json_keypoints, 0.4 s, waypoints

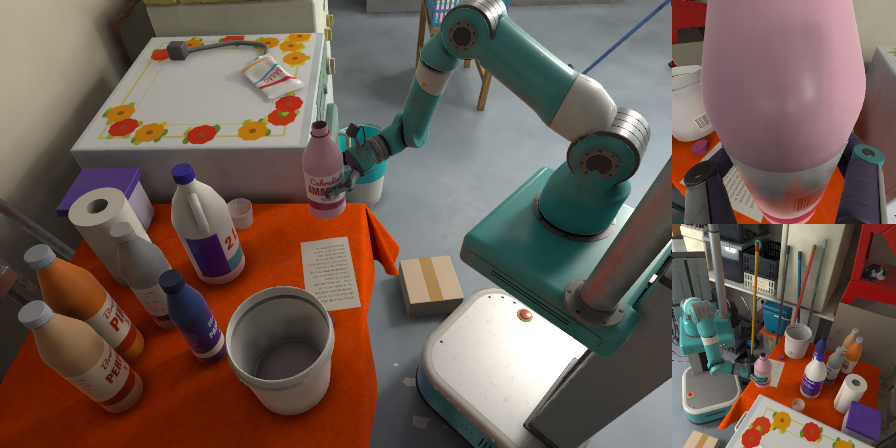R 469 286 848, 25 94 -22, 96 -27 -3, 69, tips 0 -41 122, 10 42 123, -10 43 123. Camera -68 696 1462, 52 -42 -74, -68 -74 -5
{"arm": {"points": [438.6, 173.1, 874.6, 426.0, 298.1, 850.0, 511.9, 274.3, 847.0], "thumb": [0.0, -41.3, 122.0], "index": [9.7, 41.9, 123.2], "middle": [-9.7, 42.6, 123.0]}}

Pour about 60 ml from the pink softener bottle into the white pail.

{"arm": {"points": [451.1, 167.1, 812.0, 451.5, 290.1, 786.3, 522.2, 267.5, 786.5], "thumb": [0.0, -14.6, 118.1], "index": [9.7, 18.2, 120.3], "middle": [-9.7, 18.7, 120.2]}}
